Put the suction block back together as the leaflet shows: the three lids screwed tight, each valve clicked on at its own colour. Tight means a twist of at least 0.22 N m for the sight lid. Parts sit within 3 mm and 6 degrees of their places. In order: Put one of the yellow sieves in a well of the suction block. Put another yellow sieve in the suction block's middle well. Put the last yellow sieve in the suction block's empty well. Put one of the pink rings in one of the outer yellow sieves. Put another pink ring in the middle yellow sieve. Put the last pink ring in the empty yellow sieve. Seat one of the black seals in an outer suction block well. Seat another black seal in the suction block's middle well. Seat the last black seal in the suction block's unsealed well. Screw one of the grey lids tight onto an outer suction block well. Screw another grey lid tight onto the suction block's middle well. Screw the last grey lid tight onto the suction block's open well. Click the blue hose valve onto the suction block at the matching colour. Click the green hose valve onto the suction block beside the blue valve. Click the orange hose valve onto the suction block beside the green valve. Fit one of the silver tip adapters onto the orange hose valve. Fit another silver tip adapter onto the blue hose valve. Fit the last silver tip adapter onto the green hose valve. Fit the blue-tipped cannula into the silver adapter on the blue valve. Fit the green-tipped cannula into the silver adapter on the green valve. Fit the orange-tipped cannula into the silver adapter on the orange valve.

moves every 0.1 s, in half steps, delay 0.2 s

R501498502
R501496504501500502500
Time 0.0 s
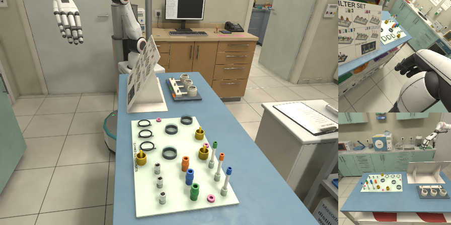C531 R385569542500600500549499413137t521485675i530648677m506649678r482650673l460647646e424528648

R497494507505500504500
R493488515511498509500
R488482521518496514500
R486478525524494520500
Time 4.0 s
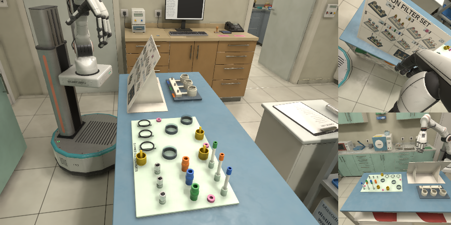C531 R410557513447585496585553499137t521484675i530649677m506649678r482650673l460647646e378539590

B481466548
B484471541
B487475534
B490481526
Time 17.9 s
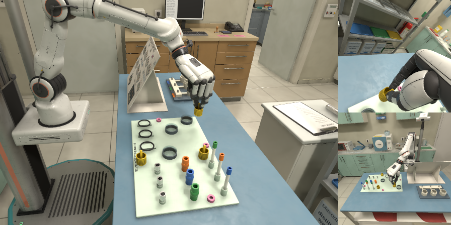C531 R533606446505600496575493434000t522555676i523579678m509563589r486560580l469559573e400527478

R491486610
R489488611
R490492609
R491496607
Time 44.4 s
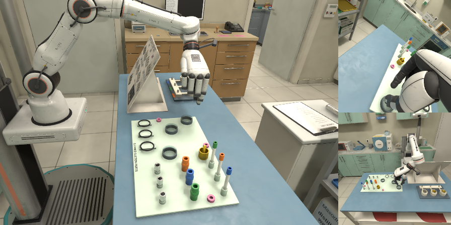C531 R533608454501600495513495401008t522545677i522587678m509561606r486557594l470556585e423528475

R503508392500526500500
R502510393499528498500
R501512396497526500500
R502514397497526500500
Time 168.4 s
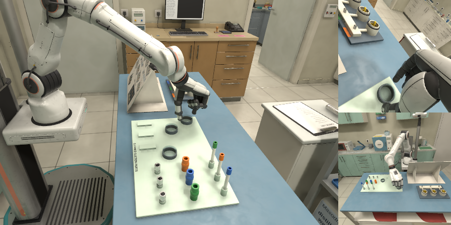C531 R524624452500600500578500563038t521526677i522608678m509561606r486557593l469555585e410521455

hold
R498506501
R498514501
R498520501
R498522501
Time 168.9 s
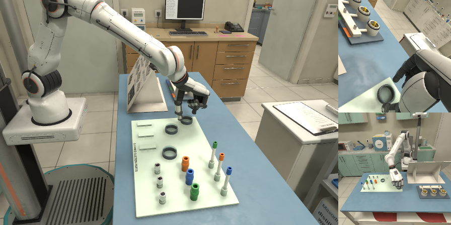C531 R524624452500600500578500563038t521526677i522608678m509561606r486557593l469555585e411521455

R496520501
R497512500
R497504500
hold
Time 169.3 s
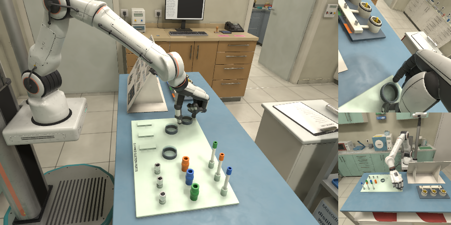C531 R524629453500600500578500563038t521526677i522608678m509561606r486557593l469555585e412522455

hold
Rt500506500i500495500
hold
Ri500495500
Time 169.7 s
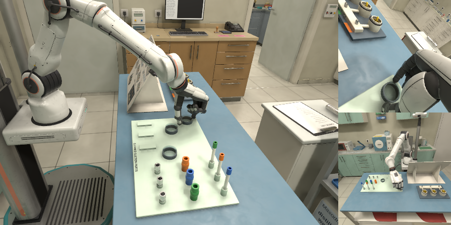C531 R524630453500600500578500563038t521526677i522607678m509561606r486557593l469555585e412522455

Rt500504500i500494500
Rt500504500
Rt500504500i500494500
Rt500502499i500496499
Rt501507499i501490498m500500497r500500498l501501498
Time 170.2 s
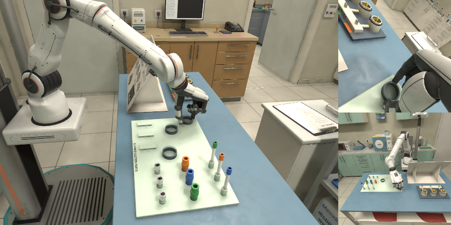C531 R524629453500600500578500563028t521533677i522602679m509561606r486557593l469555585e412522455

Rt501513497i502485496m500499495r500500496l501501496
Rt501515497i502485497r500500496
Rt501515497i501485497m500500495r500500496l501501496
Rm500500495r500501496l501501496
R498494501r500501496
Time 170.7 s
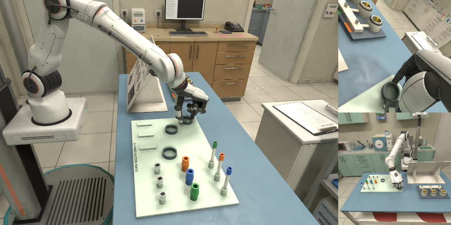C531 R524630453500600500578500563026t521534676i522600678m509560601r486557590l470556581e412522455

R498482501m500500496r500501496l500501497
R500470500m500500496r500501496l500501497
R499466498
R497476500m500501496r500501496l500501497
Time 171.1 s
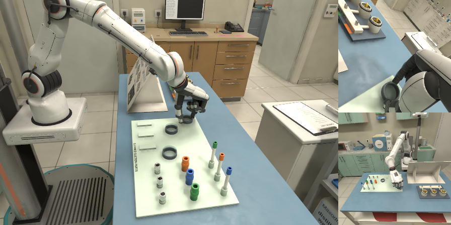C531 R524628453500600500578500563026t521533676i521600678m509561595r486558585l470558577e412522455

hold
R498496501
Rm500502498r499502499l500501499
hold
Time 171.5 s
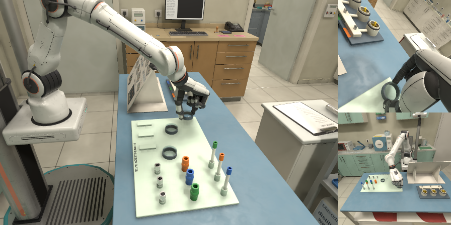C531 R524624453500600500578500563026t521533676i521600678m509562591r486559580l469559573e410521456

R498494504500498500500
R498486514500496500500
R499474530500490500500
R499460550500486500500
R501448566500480500500
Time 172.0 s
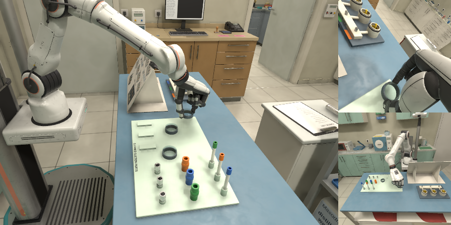C531 R524622455500600500576500564027t521533676i521600678m509564589r485560580l468560573e410521456

R500438579500476500500
R502440585501476502500
R501442590501476502500
R501452590501474502500
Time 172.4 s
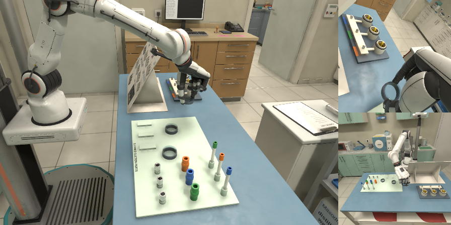C531 R525611470500600500565500576027t521533676i521600678m509564589r485560580l468560573e410520460

R501460598501474502500
R503472599501474502500t500515497i503485497r500501499
R502480602503474500500
R501488600503476500500
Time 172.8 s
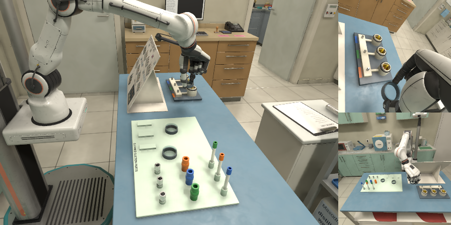C531 R526601490499600499550501587027t521533676i521600678m509564589r485560580l468560573e412521465

R499496602503476500500
R502502605500474500500
R502508602500476500500
R501514600503476500500
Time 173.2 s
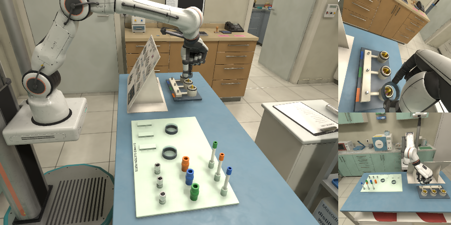C531 R527600513499600499532502595027t521534676i522600678m509564589r486561579l468560572e419525471

R501520600503476500500
R502526602503476500500
R501530598502476499500
R502532592502476499500
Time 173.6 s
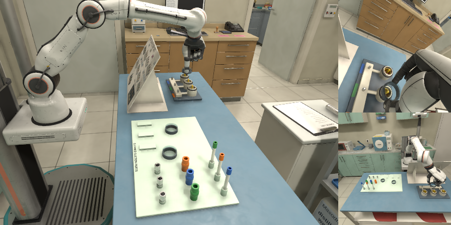C531 R528603535498600498514502599027t521534676i522600678m509564589r486561579l468560572e428533480

R501530583502478499500
R500524562503484500500
R499514540503490500500
R500506520
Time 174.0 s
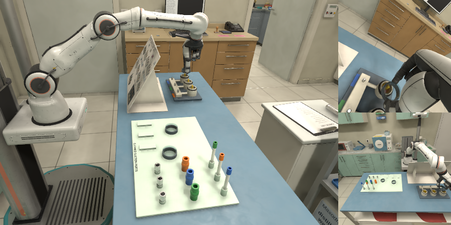C531 R528610555498600497496503600027t521534676i522600678m509564589r486561579l468560572e437545490

R499502506502498499500
hold
R499496496502500499500
Rt503515497i501486497
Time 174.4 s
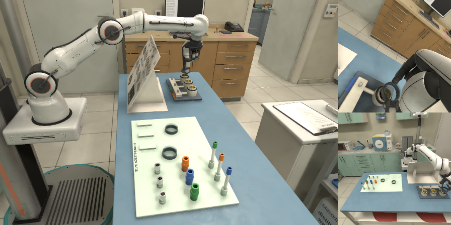C531 R529612559498600497493502600027t520534676i522600678m509564589r486561579l468560572e440551493

R498500497
R496508498503500500500
R493512497
R492512496
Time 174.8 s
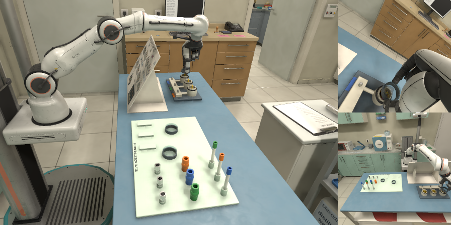C531 R529612559499600498493502600027t522534676i522600678m509564589r486561579l468560572e440550493

R495510496502500499500
R498508497
R498508497
R499506498
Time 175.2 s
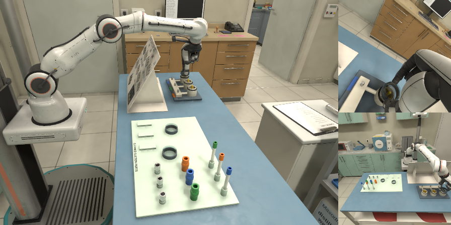C531 R528615559499600500493500600027t522534676i522600678m509564589r486561579l468560572e439549492

R499504498
R498504497
R498502497
hold
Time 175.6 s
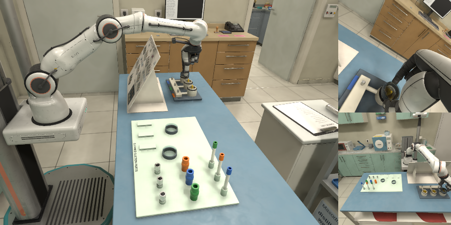C531 R528617559499600500493500600027t522534676i522600678m509564589r486561579l468560572e439549492

hold
Rt500515497
R499500498500506500500
R499500498500528500500
R499498498499552498500
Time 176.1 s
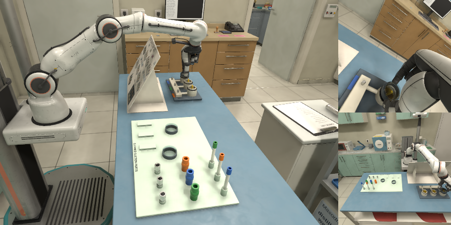C531 R528617559499600500493500600027t522533677i522599678m509564589r486561579l468560572e439549492

R498500497499562498500
R498498497500566497500
R499498498500564497500
R499498498498564497500
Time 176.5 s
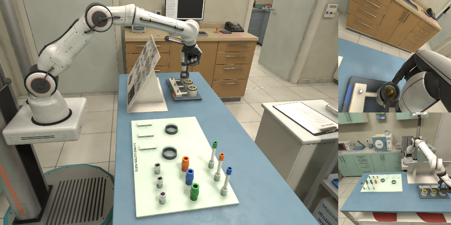C531 R528618559497600500531500595027t521533676i522599678m509564589r486561579l468560572e430538490

R497498500498558497500
R497498500498554497500
R499498498498550497500
R499498498498548497500
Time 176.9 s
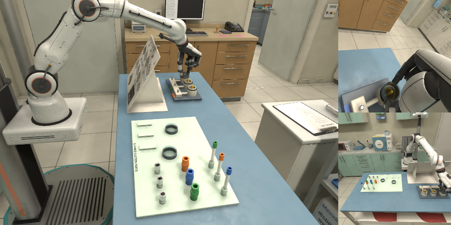C531 R528618558498600501570501571027t521533677i522599678m509564589r486561579l468560572e419529490

R497498500498546497500
R497498500499546498500
R497498500497548500500
R497498500496548498500
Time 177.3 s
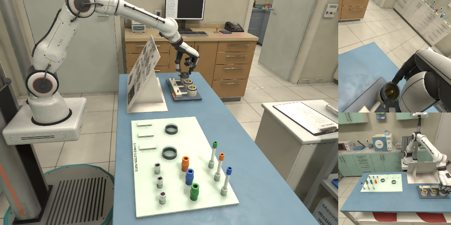C531 R528618558499600502591500542027t521533677i522599678m509564589r486561579l468560572e414525491

R497498500496554498500
R499498498497560500500
R500498500497564500500
R500498500497566500500
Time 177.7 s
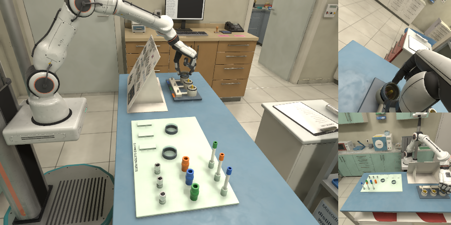C531 R527618558499600502600501504027t520533676i522599678m509564589r486561579l468560572e412525495

R500498500497568500500
R499498498497566500500
R499498498497564500500
R499498498497564500500
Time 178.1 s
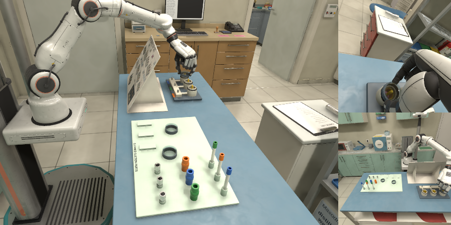C531 R528618558500600503590501456027t520533676i521599678m509564589r486561579l468560572e415531503

R500498500496562501500
R500498500497558502500
R499498498498544501500
Rt505516497
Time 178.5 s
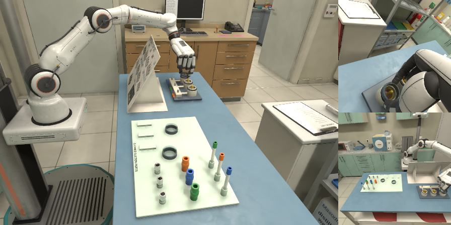C531 R528618559501600501560500420027t519533676i521599678m509564589r486561579l468560572e423544513

hold
hold
Rt504515497i502487498
Rt502507499i501494499
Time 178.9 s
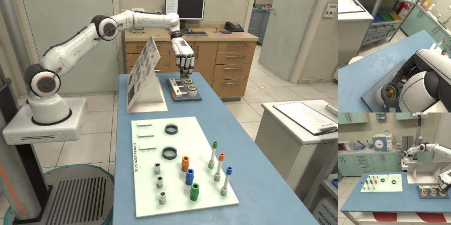C531 R528618559501600501549500413027t520533677i521599678m509564589r486561579l468560572e427553518

Rt499500500i500500499
Rt500499500i500501500
Rt500498500i500501500
Rt500498500i500502500
Rt500497500i500503500
Rt501495500i500505500m500499507r500499502l500500503
Ri500503500m500497510r500497509l501497507
Ri500502500m500497511r500498506l502495507
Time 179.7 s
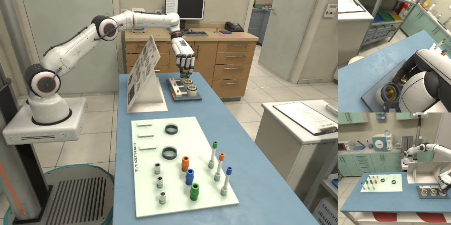C531 R528618559501600500549500413032t520530677i521603678m509564589r486561579l468560572e428553518

Rm499500508r500499504l501497507
R499498498500486500500m499501506r500498505l500500504
R499498498500462500500l500501504
R498496497501446502500r500498504
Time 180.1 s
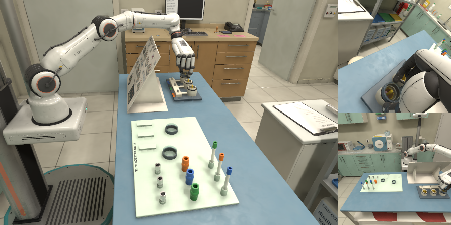C531 R528618559501600500549500413036t521526677i521606678m509561601r486558586l469555580e428553518

R495496496503436500500m500500501r500500503
R496498498502428499500l501499501
R496498498502422499500r500501502
R496498498503418500500
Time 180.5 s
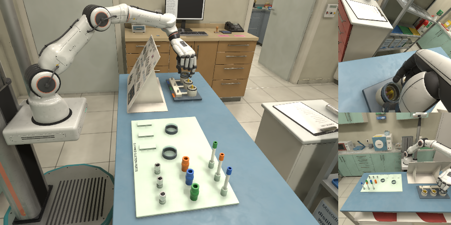C531 R528618558499600500577500436037t521526677i521607678m508562604r486556592l469556584e420540510

R498496497504422499500
R498496497503428498500
R498496497504436499500
R498496497504444499500
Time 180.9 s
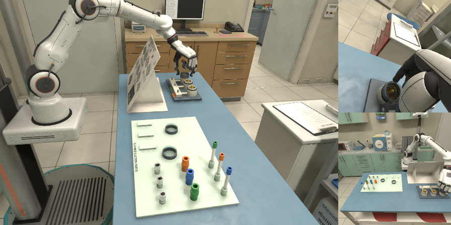C531 R527619558499600499599501490037t521526677i521607678m508561605r486557594l470556585e413528499

R499494496504452499500
R498496497503454500500
R500496497503454500500
R500498497503454500500
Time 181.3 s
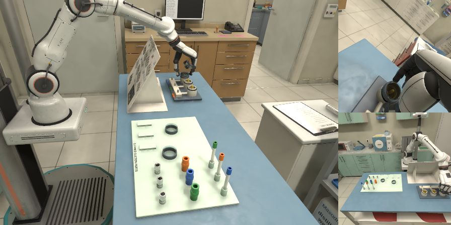C531 R527619558499600499595501532037t521526677i521607678m508561605r486557594l470556585e412525493

R499498496503454500500
R498498497503454500500
R499496498503452500500
R499496498504446502500
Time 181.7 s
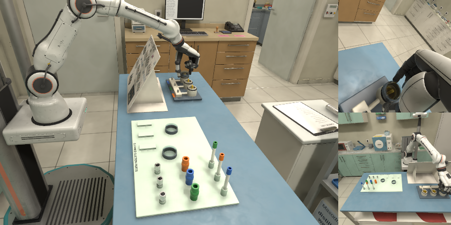C531 R527619558500600498578501563037t521526677i521607678m508561605r486557594l470556585e416526491

R500496497504446502500
R500498497504464502500
R499498498503486500500
hold
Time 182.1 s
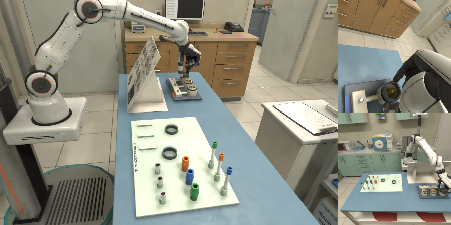C531 R527618558501600499548501588037t521526677i521607678m508561605r486557594l470556585e422531490

hold
hold
hold
R498498497
hold
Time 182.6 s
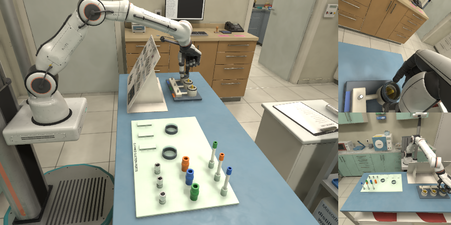C531 R527619558501600500543500590037t521526677i521607678m508561605r486557594l470556585e424532489

R499498496
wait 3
Rt501506500i500496500
hold
Ri500496500
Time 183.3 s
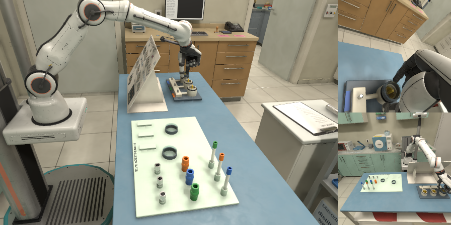C531 R528619558501600500543500590037t521526677i521607678m508561605r486557594l470556585e424532489

Rt500504500i500496500
Rt500504500i500496500
Rt500504500i499500500
Rt500501500i500498500
Rt500507499i500492499m500500498r500501498l500500498
Rt501512497i502486497m500500495r500500496l501500496
Rt501514497i502485497r500500496l501501496
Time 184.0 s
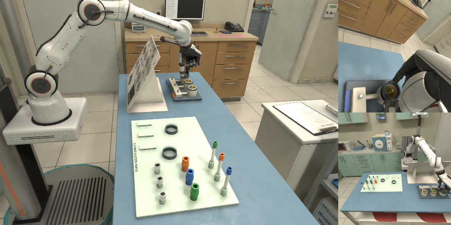C531 R527619558501600500543500590028t522533677i522603678m509561605r486557594l470555584e424532489

R499498498500512500500t501515497i502484497m500500495r500500496l501501496
R496496498500536500500i501485497m500500496r500500496l501501496
R496496498500552500500m500500496r500501496
R498498497500554500500m500500496r500501496l500501497
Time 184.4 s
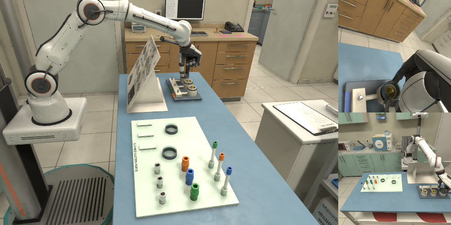C531 R528619558500600500549500587025t521535677i522601678m509562599r486557589l470556580e423531489

R499498498499550498500m501500496r500501496l500501497
R499496498499548498500m501500496r499501496l500501497
R499496498499546498500m500501496r499501496l500501497
R498498497498546497500
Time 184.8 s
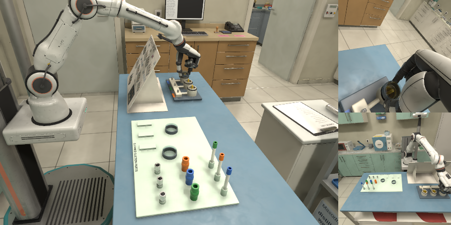C531 R527619558499600501579500562025t521535677i521601678m509562593r486558583l470558575e416527490

R497498500498546497500m500502498r500502498l500501498
R499496498497546500500
R499496498497548500500
R499498498496556498500m500500499r499502499
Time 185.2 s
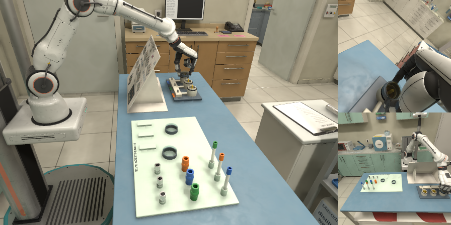C531 R527619558499600501595500531026t521535677i521601678m509563590r486559580l469559573e412525492

R499496498496562498500
R499496498496566498500
R500496497497566500500
R500496497497566500500
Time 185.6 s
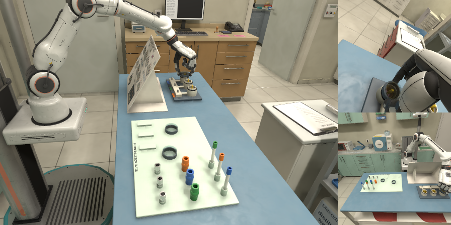C531 R527619558499600501599501489026t521535677i521601678m509564589r485561579l469559572e412527498

R500496497497566500500
R500496497497566500500
R499496496497564500500
R499496496497560500500
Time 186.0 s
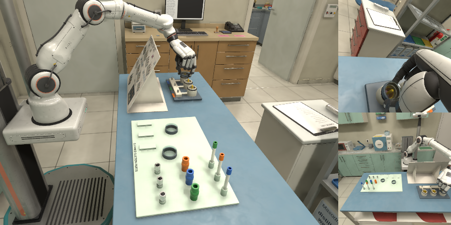C531 R527619558500600501582501443027t521534677i521600678m509564589r485561579l469559572e417535507

R499496496497556500500
R499498496498538501500
hold
R499496496498504501500
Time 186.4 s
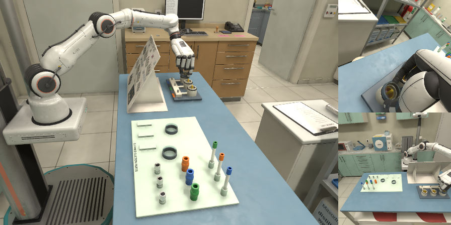C531 R527619559501600501551500414027t520534677i521600678m509564589r485561579l469559572e426550516

hold
hold
Rt502514497i501489498
Rt501506499i501495499
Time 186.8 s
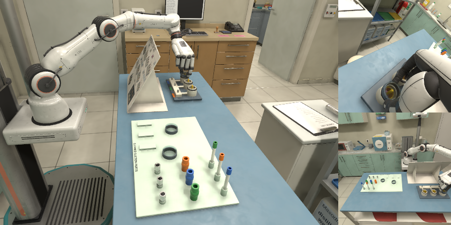C531 R527619558500600500548500412027t521534677i521600678m509564589r485561579l469559572e428554518

Rt500499500i500501500
Rt500499500i500501500
Rt500499500i500502500
R498498497t500499500i500502500
Rt500496500i500505500m500500501r500500501l500500501
Rt501494499m500499508r500499502l500499502
Rm500497510r500497508l501497508
Rt501498500m500498511r500498505l501498505
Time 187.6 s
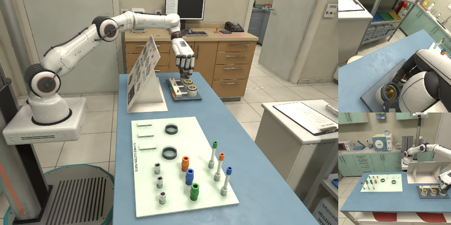C531 R528619558500600500548500412033t520530677i521603678m509564589r485561580l469559572e428554518

R498498497500498500500m499500508r500498509l501498507
R499498498500480500500t500501500m499501506r500499507l501499506
R499496498500458500500t500501500r500499507
R496496498500444500500m500500502r500500503
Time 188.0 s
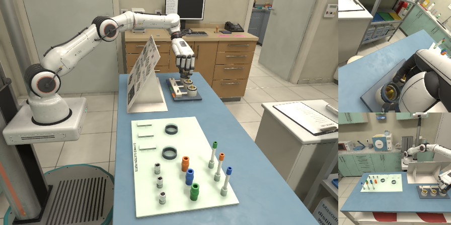C531 R527619558500600500548500412037t521525677i521606678m509561601r485558587l469556579e428554518

R496496498502434499500
R497496500503426500500
R497496500503420500500
R497496500503418500500
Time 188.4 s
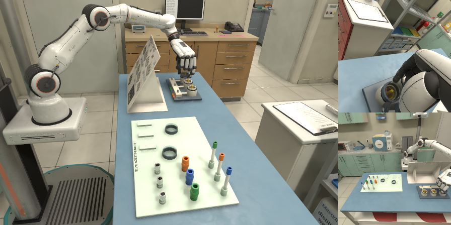C531 R528619558500600499578500437037t521526677i522607678m509561605r486558593l470555584e420539510

R496496498503424498500
R496496498504432499500
R496496498504438499500
R499496496504444499500
